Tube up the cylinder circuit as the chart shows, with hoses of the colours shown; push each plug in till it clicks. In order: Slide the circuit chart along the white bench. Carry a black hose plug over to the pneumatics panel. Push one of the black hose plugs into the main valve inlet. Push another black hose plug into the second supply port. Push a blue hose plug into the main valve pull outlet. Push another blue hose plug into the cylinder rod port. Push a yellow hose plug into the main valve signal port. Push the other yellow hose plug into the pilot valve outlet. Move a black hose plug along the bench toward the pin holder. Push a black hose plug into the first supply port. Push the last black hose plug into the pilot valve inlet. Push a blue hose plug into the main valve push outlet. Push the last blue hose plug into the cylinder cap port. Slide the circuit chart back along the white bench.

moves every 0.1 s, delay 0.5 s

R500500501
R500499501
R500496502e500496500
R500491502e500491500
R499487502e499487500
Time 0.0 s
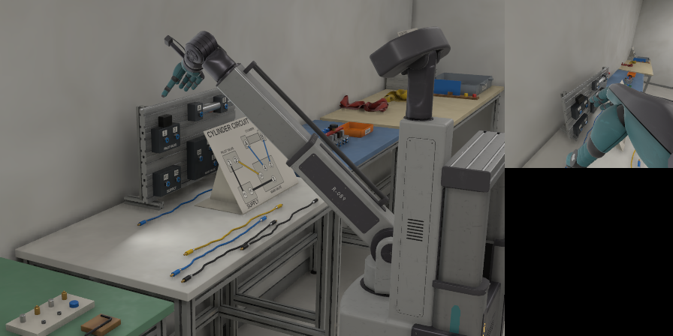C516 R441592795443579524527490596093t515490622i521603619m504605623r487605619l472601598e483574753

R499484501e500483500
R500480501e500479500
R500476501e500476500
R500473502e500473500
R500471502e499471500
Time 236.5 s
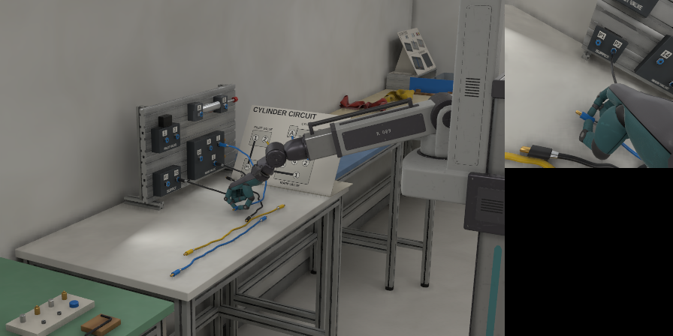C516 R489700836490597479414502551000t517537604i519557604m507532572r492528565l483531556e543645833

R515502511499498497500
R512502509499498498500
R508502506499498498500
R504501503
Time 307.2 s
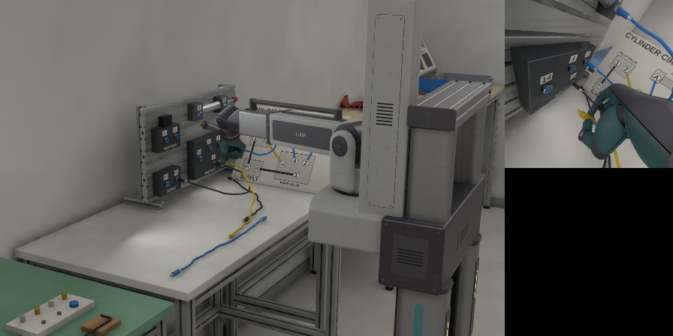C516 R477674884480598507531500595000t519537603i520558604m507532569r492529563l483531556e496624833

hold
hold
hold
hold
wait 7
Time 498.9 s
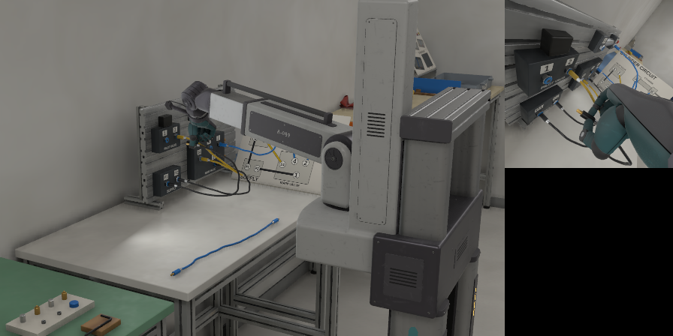C516 R454648837486599504528500596000t518538603i519558604m507533570r492529564l483531557e474601790

R498501500
hold
hold
hold
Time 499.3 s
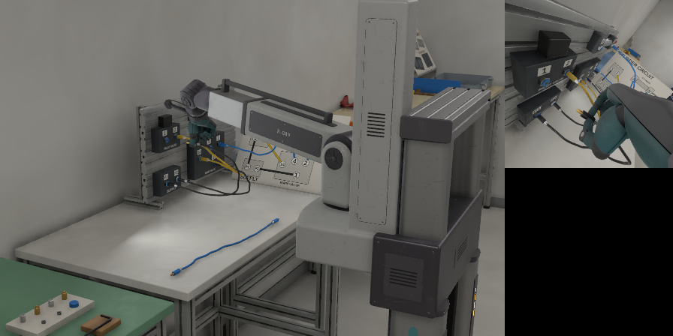C516 R454647838487599504529500596000t518538603i519558604m507533570r492529564l483531557e474601791

hold
hold
hold
hold
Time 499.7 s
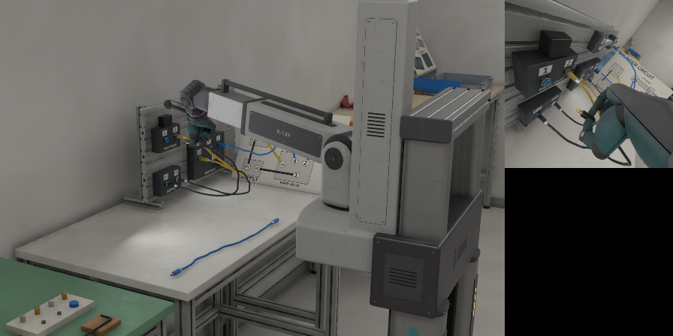C516 R454647838487599504529500596000t518538603i519558604m507533570r492529564l483531557e474601791

hold
hold
hold
hold
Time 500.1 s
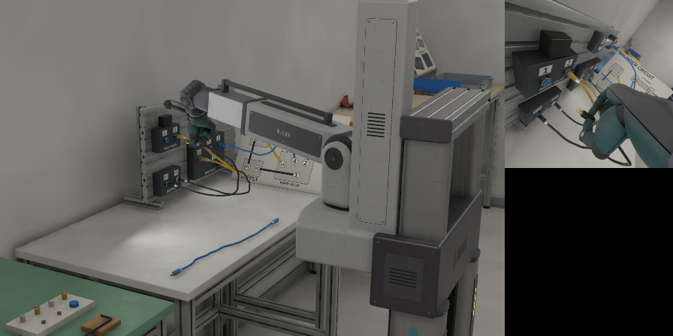C516 R454647838487599504529500596000t518538603i519558604m507533570r492529564l483531557e474601791

hold
hold
hold
hold
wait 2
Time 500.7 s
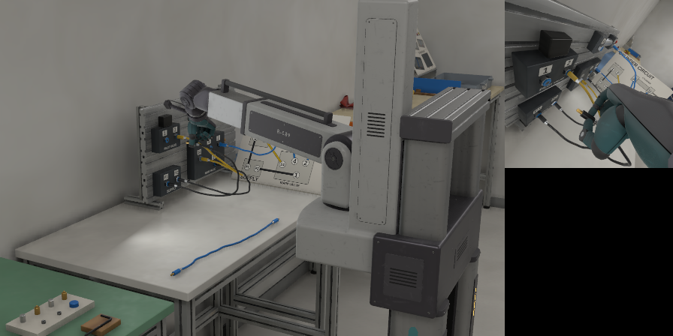C516 R454647838487599504529500596000t518538603i519558604m507533570r492529564l483531557e474601791

hold
hold
hold
hold
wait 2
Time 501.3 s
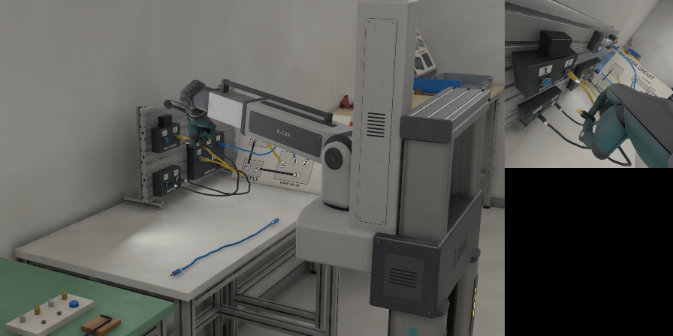C516 R454647838487599504529500596000t518538603i519558604m507533570r492529564l483531557e474601791

hold
hold
hold
hold
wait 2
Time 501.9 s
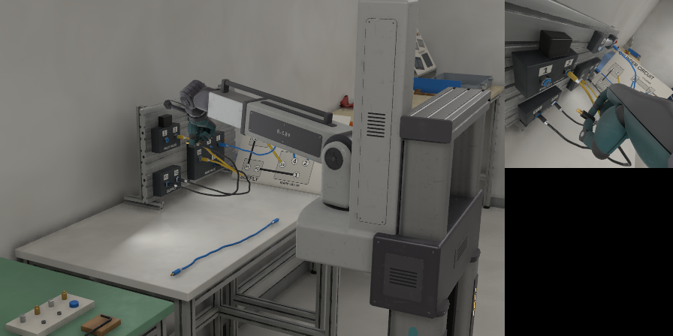C516 R454647838487599504529500596000t518538603i519558604m507533570r492529564l483531557e474601791

hold
hold
hold
hold
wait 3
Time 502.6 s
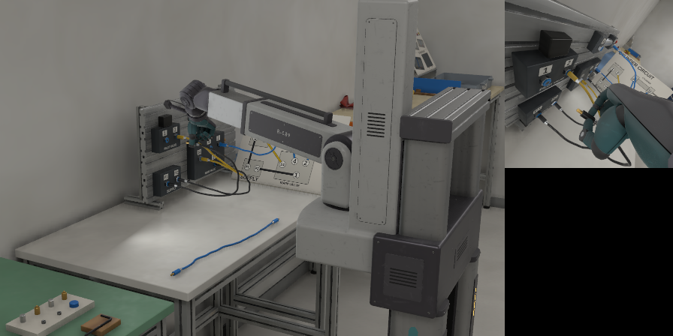C516 R454647838487599504529500596000t518538603i519558604m507533570r492529564l483531557e474601791

hold
hold
hold
hold
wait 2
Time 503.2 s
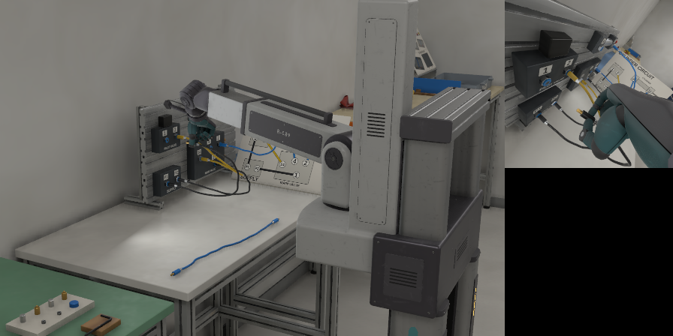C516 R454647838487599504529500596000t518538603i519558604m507533570r492529564l483531557e474601791

hold
hold
hold
hold
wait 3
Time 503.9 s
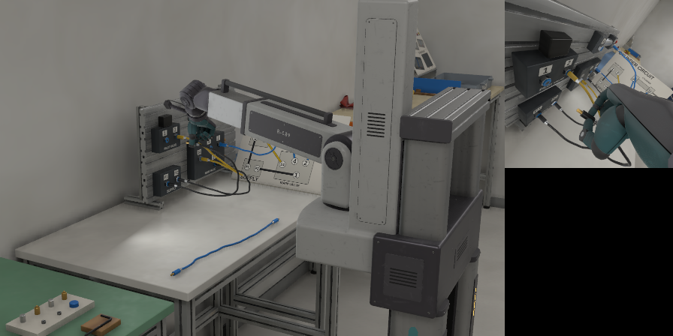C516 R454647838487599504529500596000t518538603i519558604m507533570r492529564l483531557e474601791

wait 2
R490500505500502500500
R481500509500504500500
R477500510500505500500
R478499510500506500500
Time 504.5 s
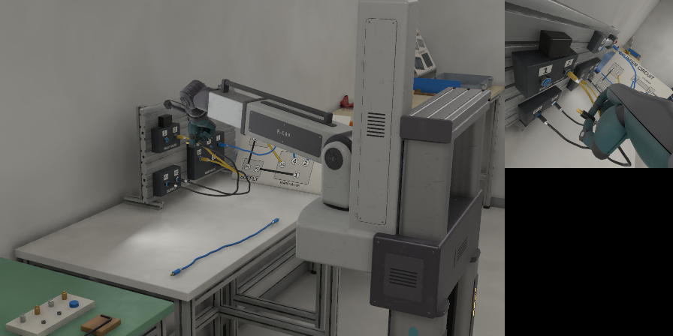C516 R454647838487599504529500596000t518538603i519558604m507533570r492529564l483531557e474601791

R481499509500505500500
R484500508500503500500
R487500506
R490500505
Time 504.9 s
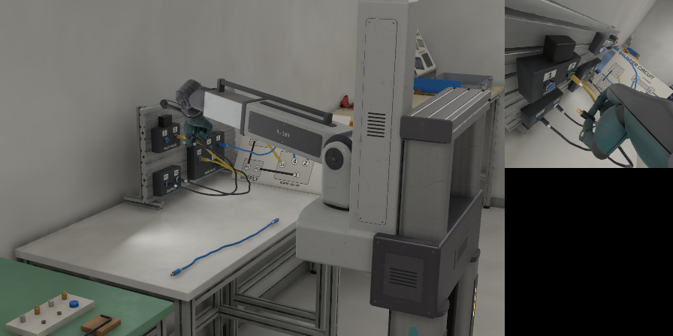C516 R450647840487599504532500595000t518538603i519558604m507533570r492529564l483531557e469601793

R495500503
hold
hold
hold
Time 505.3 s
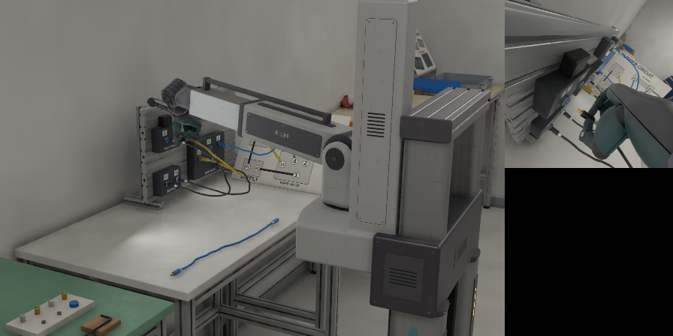C516 R442647843487599505539500592000t518538603i519558604m507533570r492529564l483531557e459600797

hold
hold
R500499501
hold
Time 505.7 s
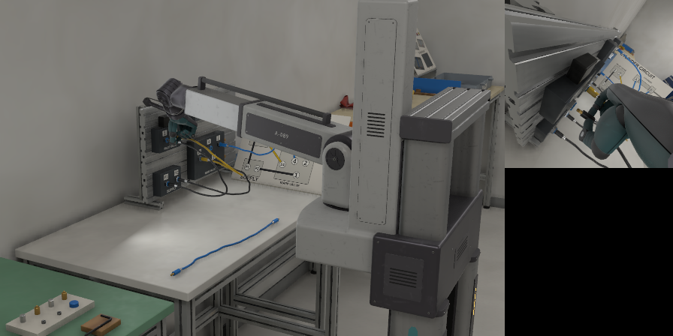C516 R439647845487599505539500592000t518538603i519558604m507533570r492529564l483531557e456600798

R500500501
hold
hold
hold
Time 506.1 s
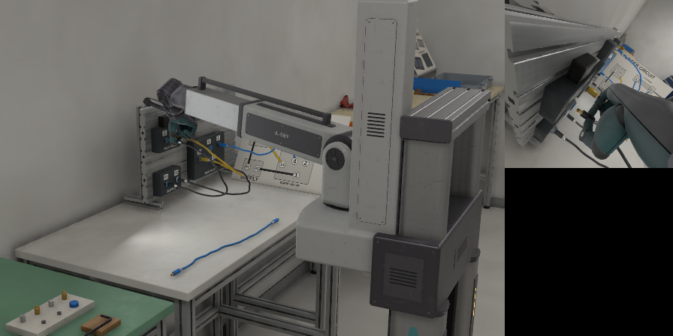C516 R439647845487599505539500592000t518538603i519558604m507533570r492529564l483531557e456600798

Rt503516490
hold
hold
hold
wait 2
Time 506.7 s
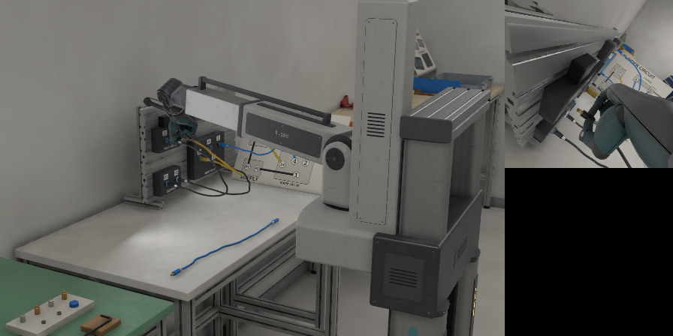C516 R439647845487599505539500592000t518538603i519558604m507533570r492529564l483531557e456600798

hold
hold
hold
hold
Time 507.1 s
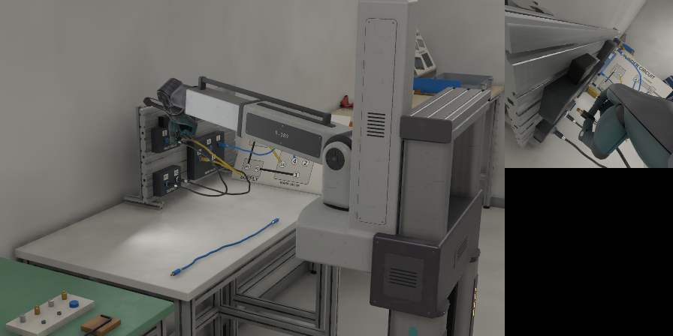C516 R439647845487599505539500592000t519538603i519558604m507533570r492529564l483531557e456600798

hold
hold
hold
hold
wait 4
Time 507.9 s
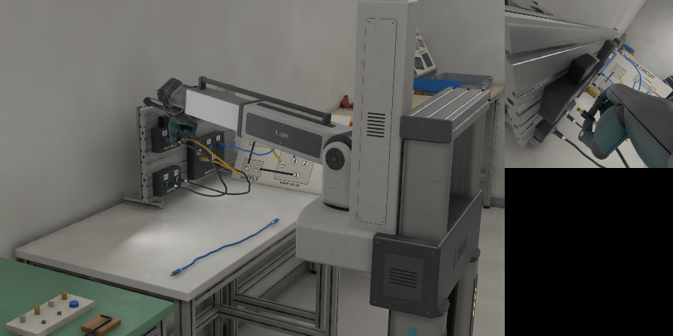C516 R439647845487599505539500592000t519538603i519558604m507533570r492529564l483531557e456600798

hold
hold
hold
Rt501516491i504484488
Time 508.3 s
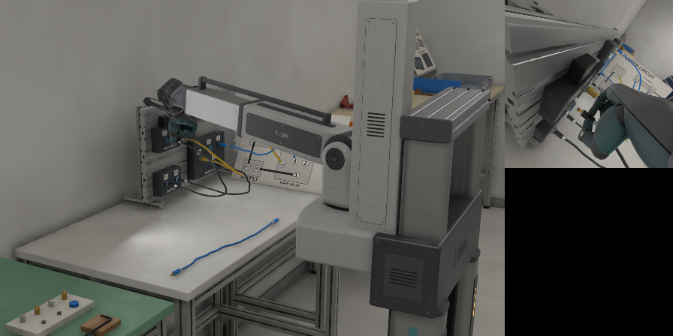C516 R439647845487599505539500592000t519538603i519558604m507533570r492529564l483531557e456600798

hold
hold
hold
hold
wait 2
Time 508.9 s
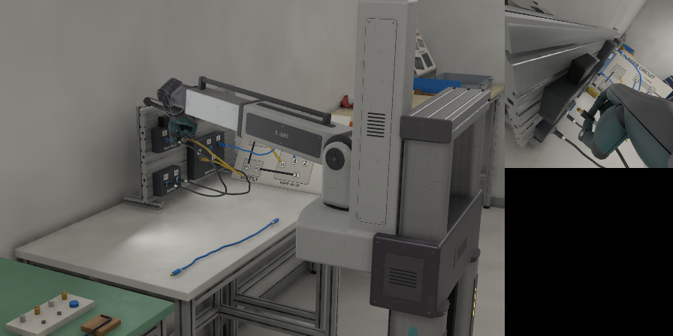C516 R439647845487599505539500592000t519538603i519558604m507533570r492529564l483531557e456600798

hold
hold
hold
hold
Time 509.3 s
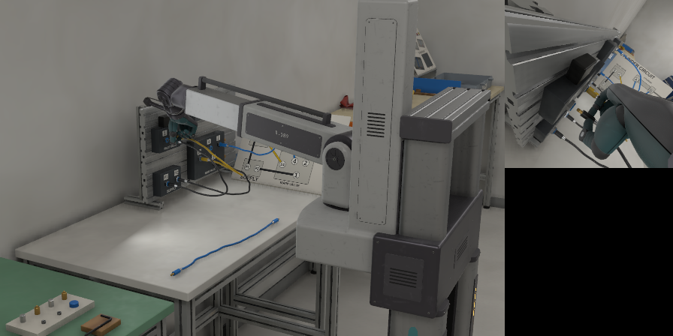C516 R439647845487599505539500592000t518538603i519558604m507533570r492529564l483531557e456600798

hold
hold
hold
hold
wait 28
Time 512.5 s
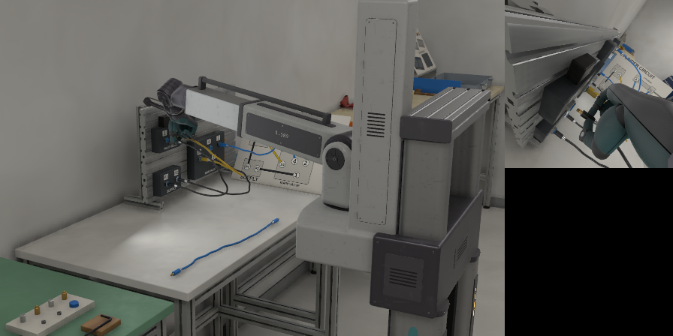C516 R439647845487599505539500592000t518538603i519558604m507533570r492529564l483531557e456600798

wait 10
R499500501
R497500501500499499500
hold
R498501501499499500500
hold
hold
hold
hold
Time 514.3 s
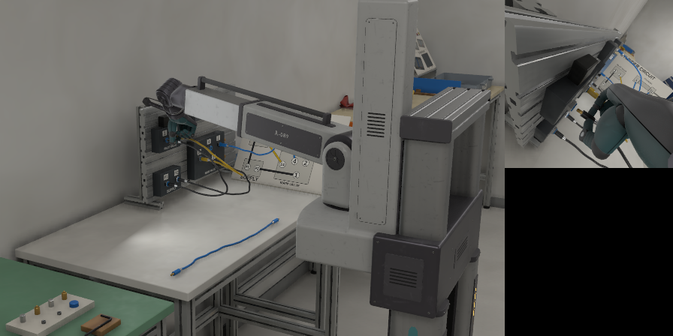C516 R438647845488599505538500592000t518538603i519558604m507533570r492529564l483531557e456600799

hold
hold
hold
hold
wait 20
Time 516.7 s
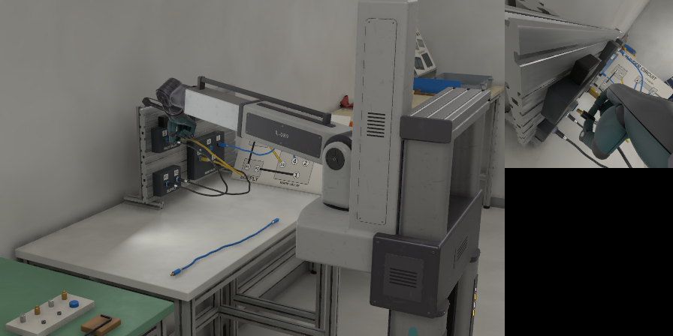C516 R438647845488599504538501593000t518538603i519558604m507533570r492529564l483531557e456600799

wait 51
R499499501
R497499502
R497500502
R498501502
R498500501
R498500501
R498500501t504514492
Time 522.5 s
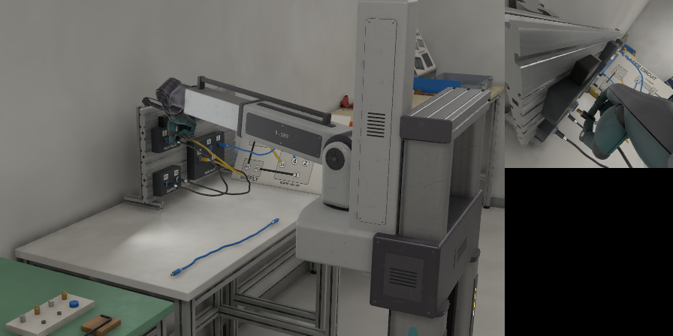C516 R438647845488599504538501593000t518538603i519558604m507533570r492529564l483531557e456600799

R498500502t504515492i504486489
hold
hold
Rt504517489
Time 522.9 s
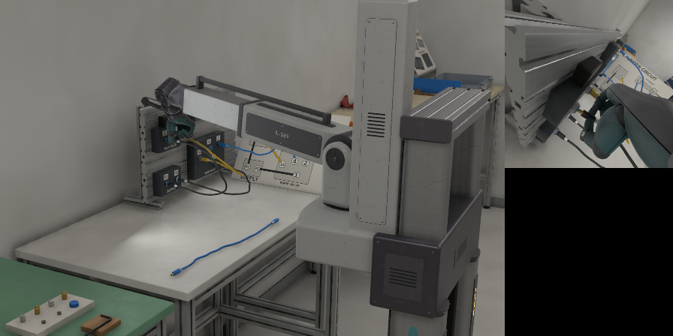C516 R437647846488599504538501593000t517539603i519556603m507533570r492529564l483531557e455600800

hold
hold
R498500500
R499501499t504518487i503486490
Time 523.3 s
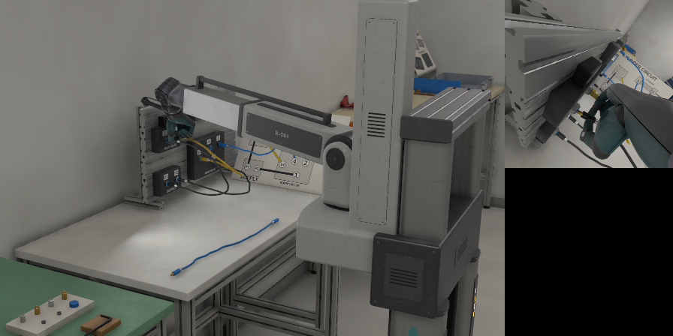C516 R437647846488599504538501593000t517538604i519555602m507533570r492529564l483531557e454600800

R501501499
hold
R502500500
R503500499
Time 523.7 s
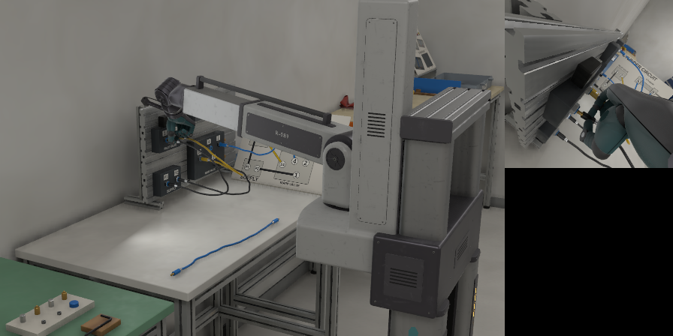C516 R437647846487599504538501593000t517537605i519556602m507533570r492529564l483531557e454600800

Rt503520486i503486491
hold
hold
hold
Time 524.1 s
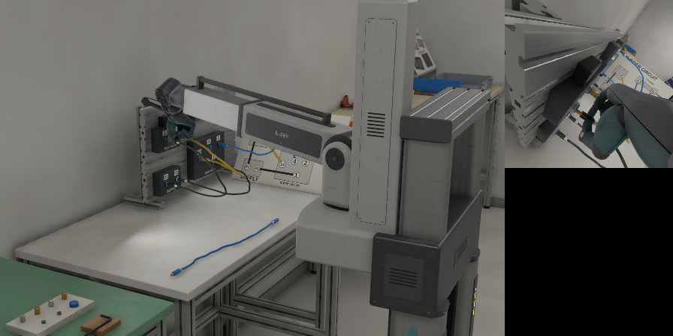C516 R437647845488599504538501593000t518537605i520556602m507533570r492529564l483531557e455600799

hold
hold
Rt503521484i503487491
hold
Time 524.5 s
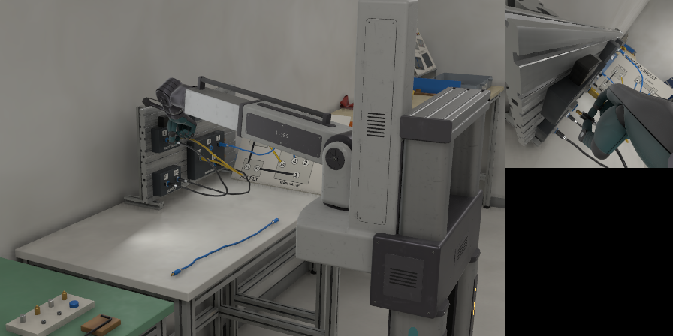C516 R438647845488599504538501593000t518536605i519556603m507533570r492529564l483531557e456600799

hold
hold
hold
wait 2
Ri503487492
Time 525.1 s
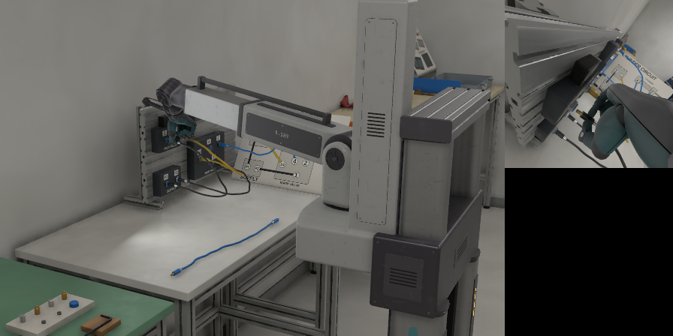C516 R438647845488599504538501593000t518537605i519556603m507533570r492529564l483531557e456600799

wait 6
Rt503521483i503487493
hold
hold
hold
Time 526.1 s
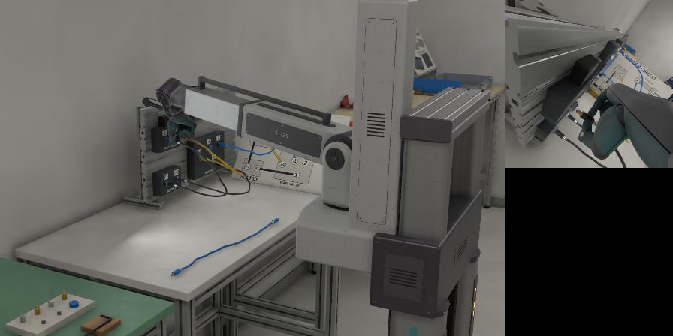C516 R438647845488599504538501593000t518537605i519556603m507533570r492529564l483531557e456600799

Rt502519485i504485490
hold
hold
hold
hold
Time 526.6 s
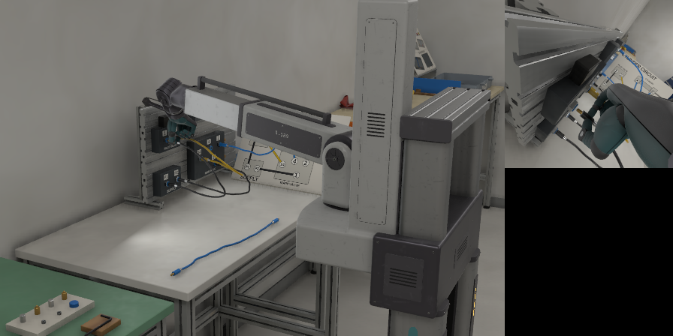C516 R438647845488599504538501593000t519538604i519557605m507533570r492529564l483531557e456600799

hold
hold
hold
hold
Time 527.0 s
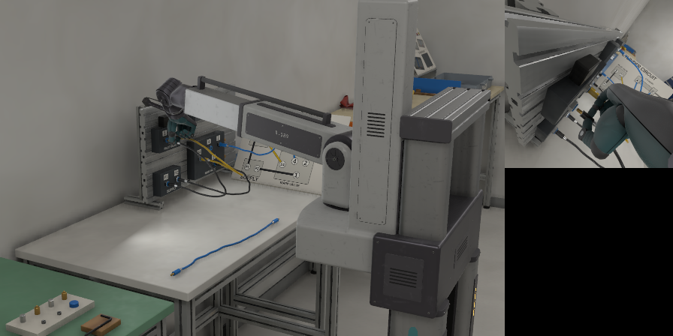C516 R438647845488599504538501593000t519538604i519557605m507533570r492529564l483531557e456600799

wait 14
Rt501519485i504485488
hold
hold
hold
hold
hold
hold
hold
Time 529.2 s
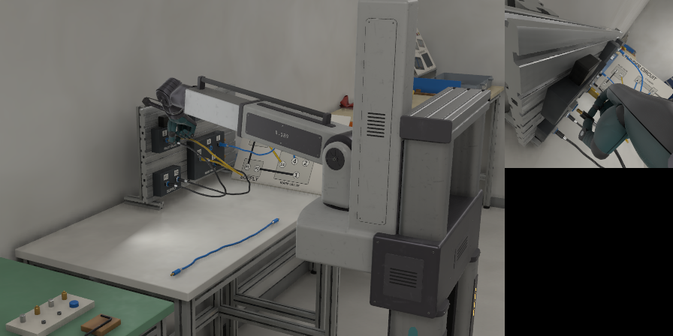C516 R438647845488599504538501593000t519538604i519557604m507533570r492529564l483531557e456600799

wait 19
Rt500519485i503485490
hold
hold
hold
hold
hold
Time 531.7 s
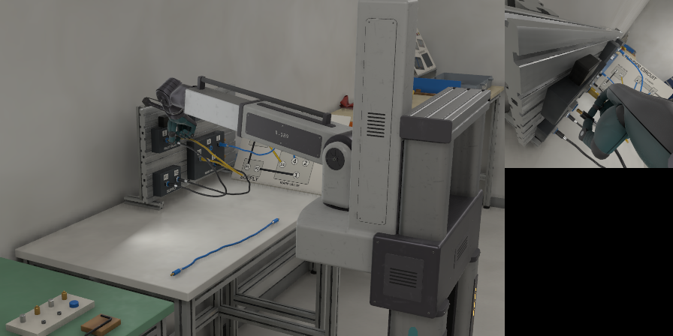C516 R438647845488599504538501593000t519538604i519557604m507533570r492529564l483531557e456600799

hold
hold
hold
hold
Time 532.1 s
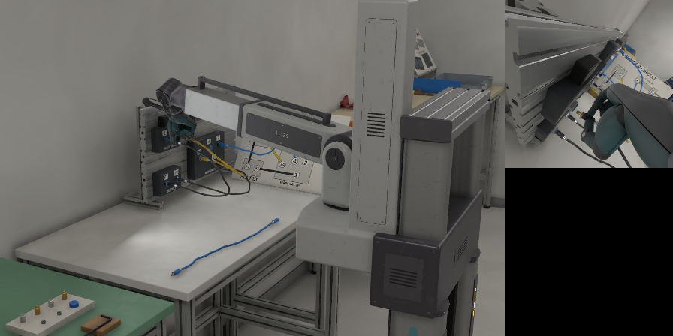C516 R438647845488599504538501593000t516538604i520557604m507533570r492529564l483531557e456600799

hold
Rt505518486
hold
hold
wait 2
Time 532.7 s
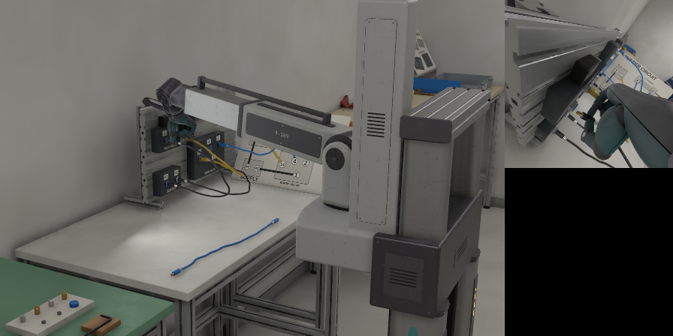C516 R438647845488599504538501593000t516538604i520557604m507533570r492529564l483531557e456600799

hold
hold
hold
R500500501
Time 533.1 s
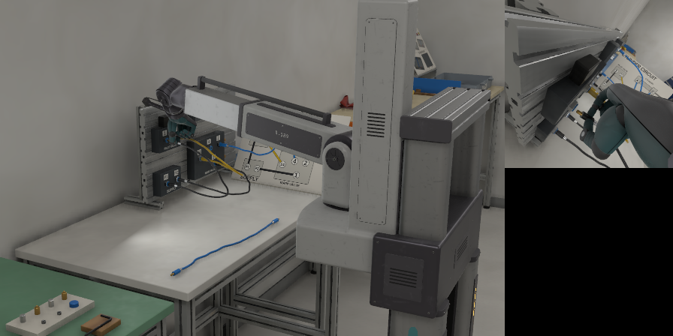C516 R438647845488599504538501593000t517538604i520557604m507533570r492529564l483531557e456600799

R500500502
hold
R500500502
hold
hold
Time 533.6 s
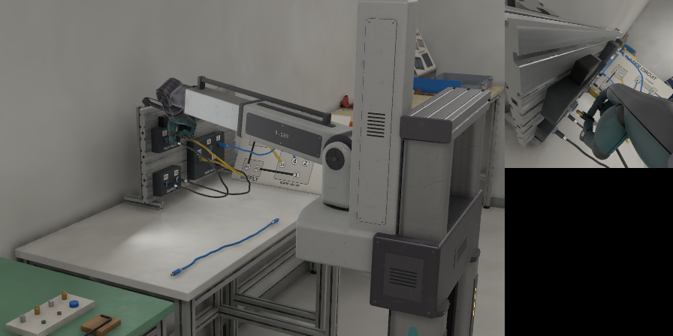C516 R438647845488599504538501593000t518538604i520557604m507533570r492529564l483531557e456600799

hold
hold
hold
hold
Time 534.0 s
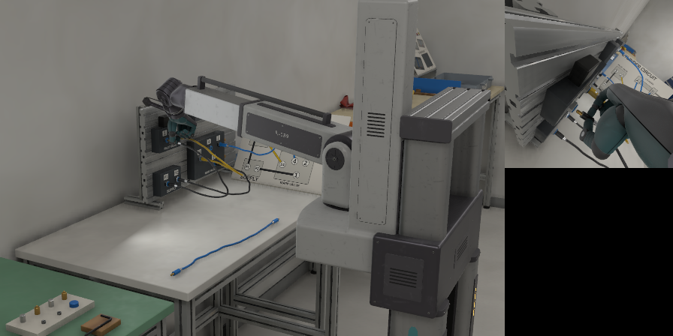C516 R438647846488599504538501593000t518538604i520557604m507533570r492529564l483531557e456600800

R499499500500501499500
R499499499499503498500
R499499499499506497500
R499499499499507496500
R498499499498507497500
R498500499498506497500
R499500500498504497500
R499500500499503498500
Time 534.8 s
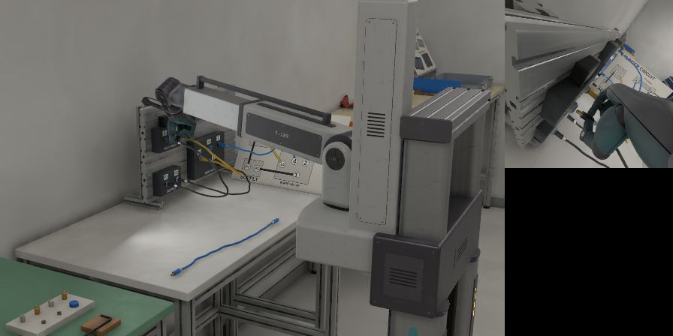C516 R438647845489599504540501592000t518538604i520557604m507533570r492529564l483531557e454600800

hold
hold
hold
hold
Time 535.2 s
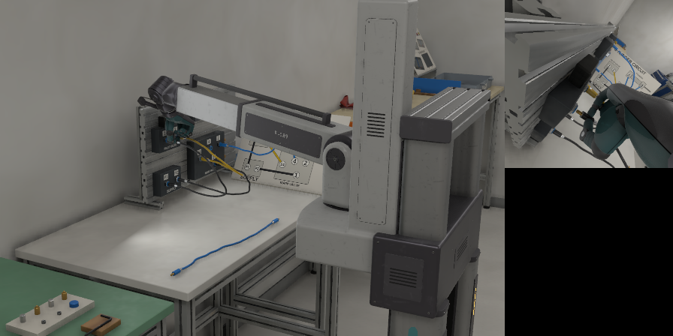C516 R438647845494600503549500587000t518538604i520557604m507533570r492529564l483531557e449599801

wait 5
Rt504519485
hold
hold
hold
hold
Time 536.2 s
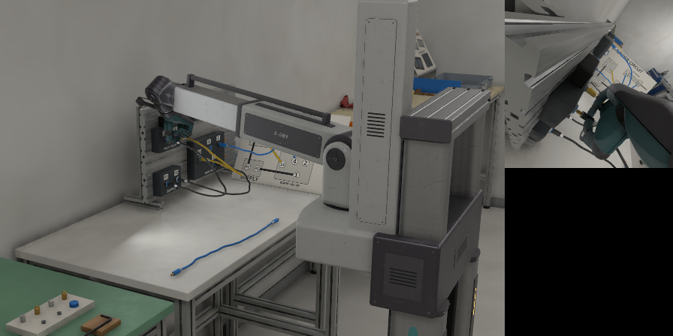C516 R438647845496600502551500586000t518538604i520557604m507533570r492529564l483531557e448599802

hold
hold
hold
hold
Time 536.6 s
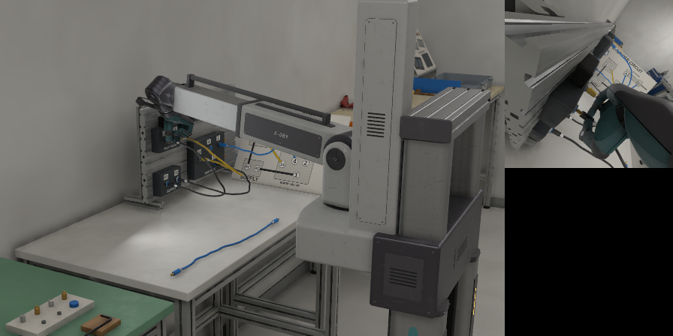C516 R438647845496600502551500586000t519538604i520557604m507533570r492529564l483531557e448599802

hold
hold
hold
hold
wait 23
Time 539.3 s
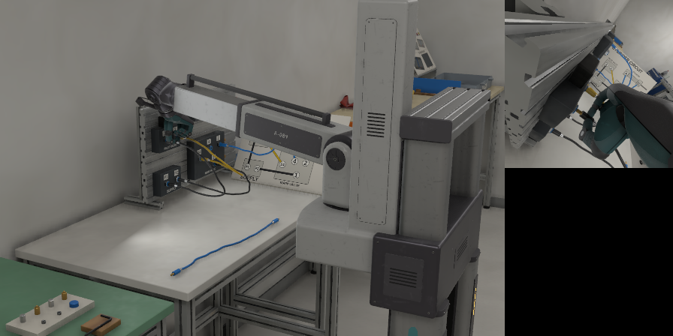C516 R438647845496600502551500586000t519538604i520557604m507533570r492529564l483531557e448599802

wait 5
R499500501
hold
R498500501
hold
R499500501
R499500501
hold
R499500501
hold
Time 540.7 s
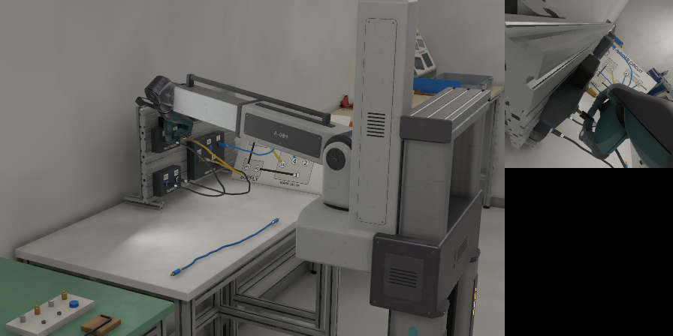C516 R437647845496600502551500586000t519538604i520557604m507533570r492529564l483531557e447599802

R499500501
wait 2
R499500501
R498500501
R498500502
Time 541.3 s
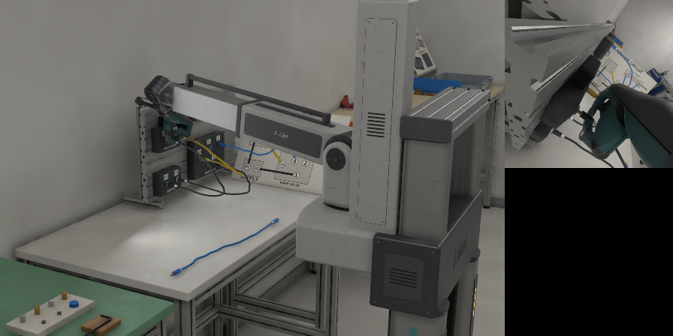C516 R437647845496600502551500586000t518538604i520557604m507533570r492529564l483531557e447599802

R497500502
hold
R497501502
hold
hold
